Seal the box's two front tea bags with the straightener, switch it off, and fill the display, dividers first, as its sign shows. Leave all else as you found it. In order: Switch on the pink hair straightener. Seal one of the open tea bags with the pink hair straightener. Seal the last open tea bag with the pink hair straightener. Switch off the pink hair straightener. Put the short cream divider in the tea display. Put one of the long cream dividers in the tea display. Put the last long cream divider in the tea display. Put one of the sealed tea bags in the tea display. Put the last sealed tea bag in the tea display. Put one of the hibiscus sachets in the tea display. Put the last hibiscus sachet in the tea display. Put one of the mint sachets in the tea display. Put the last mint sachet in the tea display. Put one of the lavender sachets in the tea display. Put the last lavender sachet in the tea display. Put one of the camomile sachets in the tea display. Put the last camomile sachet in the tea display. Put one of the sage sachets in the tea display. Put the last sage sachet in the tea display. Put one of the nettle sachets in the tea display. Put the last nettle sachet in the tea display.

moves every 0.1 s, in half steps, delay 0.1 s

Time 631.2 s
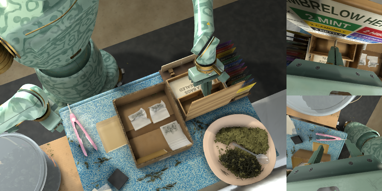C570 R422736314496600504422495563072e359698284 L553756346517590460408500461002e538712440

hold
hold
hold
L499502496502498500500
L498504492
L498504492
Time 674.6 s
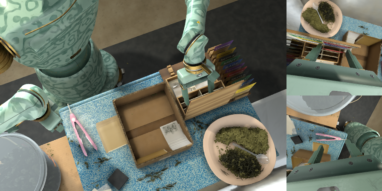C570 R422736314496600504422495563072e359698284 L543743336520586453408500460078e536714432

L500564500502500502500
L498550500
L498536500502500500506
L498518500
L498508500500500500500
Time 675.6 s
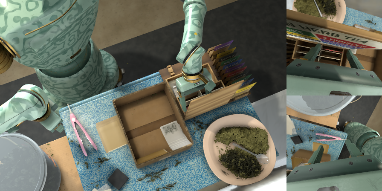C570 R422736314496600504422494563072e359698284 L543757336519587455408500460084e535721432

hold
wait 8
L516476521
L537458544498500500504
L561468562498500498500
L576494567
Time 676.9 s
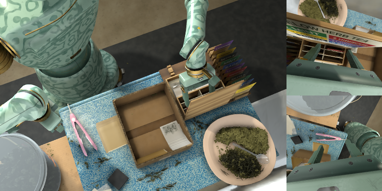C570 R422736314496600504422494563072e359698284 L547752340520587455408500460088e536719436

L583508569
L585508571498500500500
L585506571498500498500
L583508571498500498500
L576506565498500498500
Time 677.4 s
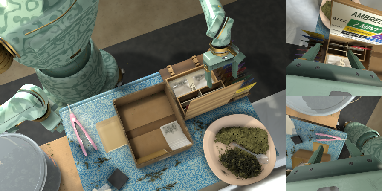C570 R422736314496600504422495563072e359698284 L570752361520586453408500461088e537720455

L564506555498500498500
L544504536
L522504520
hold
hold
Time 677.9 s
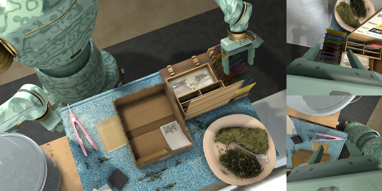C570 R422736314496600504422495563072e359698284 L583753371520585452408500461088e536720459

hold
hold
L500500500
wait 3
L499524496
L502542491502498500497
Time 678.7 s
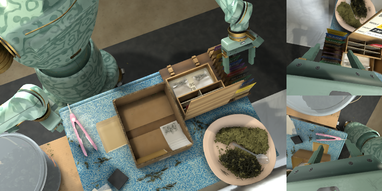C570 R422736314496600504422495563072e359698284 L583753371521585452408500461088e536720459

L503534493
L500512500500500500497
hold
L498500500500500500497
hold
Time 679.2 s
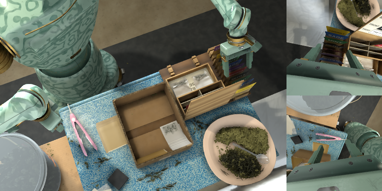C570 R422736314496600504422495563072e359698284 L583758370521586453408500460079e536722458

L500500500500500500497
hold
hold
hold
L500480500
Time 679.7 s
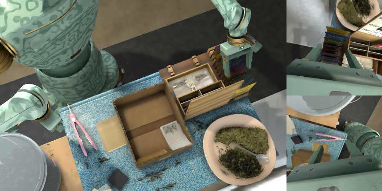C570 R422736314496600504422494563072e359698284 L583758370521586453408500460079e536722458

L500454500
L498424500
L498406498
L500398498e507448484
L493402495
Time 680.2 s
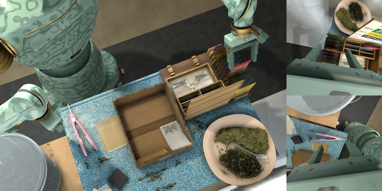C570 R422736314496600504422494563072e359698284 L583738369521586453408500460079e537713455

L467430478
L437464457
L418490445
L414498443
L412502444
